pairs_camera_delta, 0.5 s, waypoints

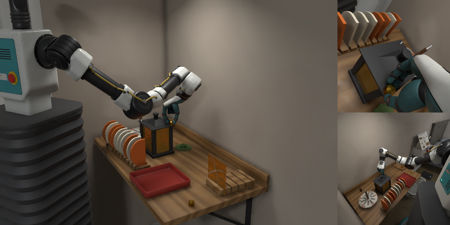R 12 41 1510, 2 95 30, -88 -13 45, 19, tips 15 30 125, 24 64 126, 7 63 126, -10 41 66, -21 39 60. Base. Camera 666, -1 -95 -30

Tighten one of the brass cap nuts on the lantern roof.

position x=-1 y=+2 z=+1 rotation rx=+0.2 ry=+25.9 rz=+8.2 grip=-19 thumb thumb_x=+1 thumb_y=+12 thumb_z=-4 index index_x=-1 index_y=-6 index_z=-2 middle middle_x=-1 middle_y=-4 middle_z=-2 ring ring_x=+0 ring_y=+0 ring_z=-3 little little_x=+0 little_y=+0 little_z=-3 | base forward=+0 left=+0 turn_left=+0.0
